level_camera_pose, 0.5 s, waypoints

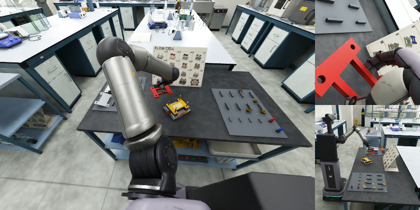R 25 468 539, 0 100 1, -34 0 94, 51, tips 13 7 105, 20 71 105, 6 71 105, -8 36 47. Base. Head -86 49. Camera 603, 0 75 66, 100 0 0
R506617385500600501466500594051t500500500i500500500m500500500r500500500 B500500500 E500500

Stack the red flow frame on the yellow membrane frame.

R532619371500600500448499586036t500520498i499491499m500492498
